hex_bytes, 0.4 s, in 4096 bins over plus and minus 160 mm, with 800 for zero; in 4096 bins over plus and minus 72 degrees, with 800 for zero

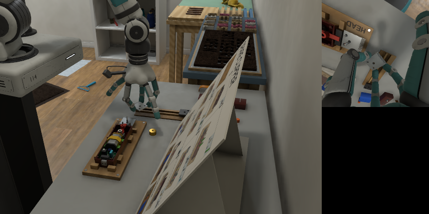R -71 509 912, 0 100 0, 66 0 75, 41, tips 0 -29 148, 112 -36 129, 16 23 146, -17 23 147, -112 -37 129. Base. Camera 1364, 0 50 87, 100 0 0

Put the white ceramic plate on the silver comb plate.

74A5FF74E7FD7FDB8FD53800800800800800800800800800800800800800800800800800800
